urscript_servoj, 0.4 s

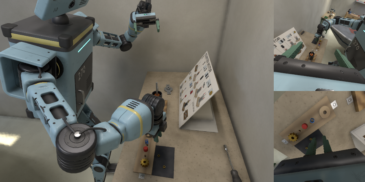R joints 83 50 -87 106 -108 74 -95, 455 -236 81, 7 9 -99, 47 87 11, 22. L joints 61 43 -8 114 -67 86 -26, 415 190 439, 8 -92 -39, -100 -9 0, 110. Torso joints 487. Base. Camera 455 -745 695, -11 81 -57, 99 8 -9
servoj([1.4573, 0.8792, -1.5193, 1.8480, -1.8787, 1.2996, -1.6529]) # right
rq_move(205) # right
servoj([1.0693, 0.7498, -0.1399, 1.9840, -1.1664, 1.5088, -0.4536]) # left
rq_move(0) # left
set_torso([0.487])
set_base([0.000, 0.000, 0.0000])

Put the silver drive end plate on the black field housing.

servoj([1.4343, 0.8760, -1.5888, 1.7113, -1.8774, 1.2914, -2.1245]) # right
set_base([0.000, 0.000, -0.0001])
